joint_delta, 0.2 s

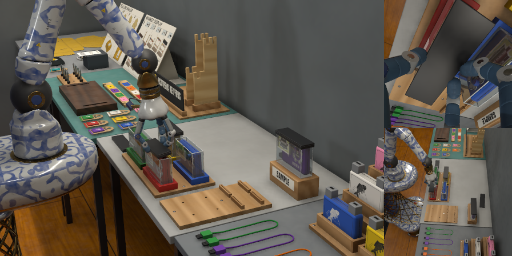R joints -7 14 -20 134 5 27 -17, 393 -81 125, 9 -6 -99, 100 0 9, 36, tips 0 -36 146, 13 17 142, -13 17 142. Torso joints 548. Base. Camera -115 -1612 780, 35 87 -35, 92 -39 -4

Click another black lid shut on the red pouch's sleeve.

R515528507463513546483485t500524492i494487495m506487495 B500500500
